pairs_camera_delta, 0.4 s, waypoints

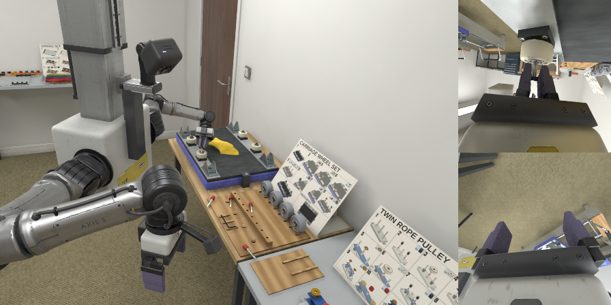R -125 220 632, -7 88 46, -23 44 -87, 94. L -148 -35 1765, -15 94 -31, 99 12 -10, 15. Base. Camera 932, 7 -88 -46

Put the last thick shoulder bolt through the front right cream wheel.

R: position x=+0 y=+0 z=+0 | L: position x=+0 y=+4 z=+2 rotation rx=+0.0 ry=+0.0 rz=-0.1 grip=-15 | base forward=+0 left=+0 turn_left=+0.0
